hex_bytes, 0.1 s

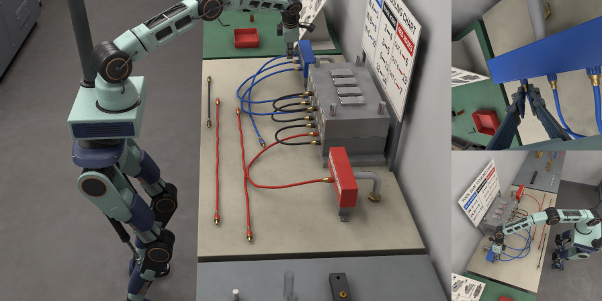R 231 1003 1928, 7 91 40, 2 40 -92, 9. Base. Camera 1095, -2 61 79, 100 3 0

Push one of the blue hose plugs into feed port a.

800800800800800800FFF800800800
